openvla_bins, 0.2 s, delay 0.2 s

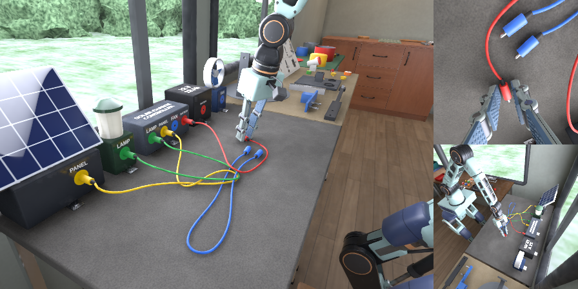R 82 -34 757, -17 77 61, -78 26 -56, 21. Base. Camera 338, 3 -89 -46

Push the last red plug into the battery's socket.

128 128 128 128 128 128 19 128 128 128
